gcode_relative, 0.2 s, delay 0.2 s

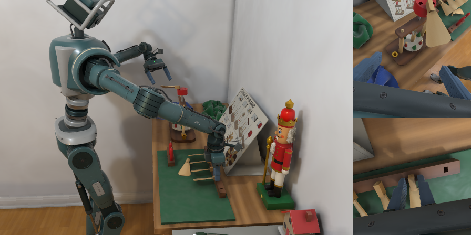R 427 -519 54, 8 -2 -100, -34 -94 -1, 22. L 466 153 258, 21 -64 -74, -95 -32 0, 110. Base. Camera -176 -1421 773, 39 83 -40, 91 -42 1

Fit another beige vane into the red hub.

G4 P0
